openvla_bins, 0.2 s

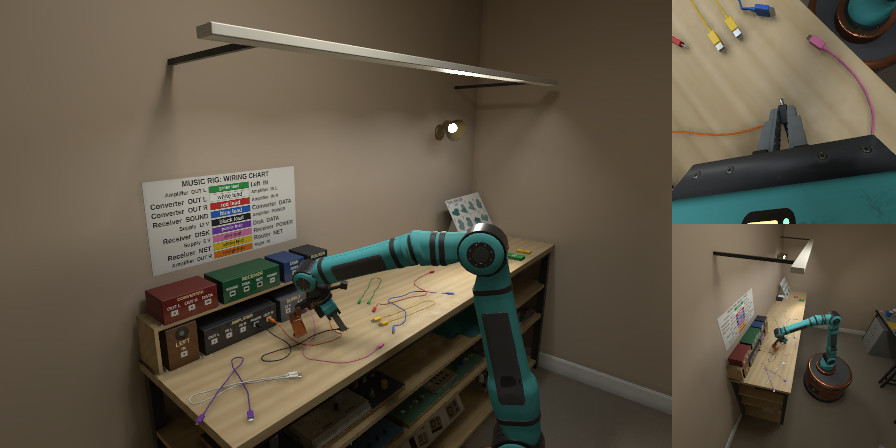R 20 347 1439, 50 81 32, 26 22 -94, 11. Camera 733, -1 -97 -24

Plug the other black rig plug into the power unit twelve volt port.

110 123 140 112 65 137 0
